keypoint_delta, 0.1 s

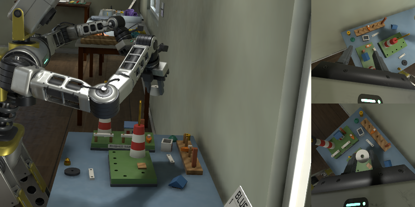R 26 429 1665, 20 86 46, 92 0 -40, 37. L -42 408 1967, 53 79 -32, -51 0 -86, 60. Base. Camera 728, 2 28 96, 100 -6 0

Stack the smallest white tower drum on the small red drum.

R471505519491500495477500515 L500500500 B500500500
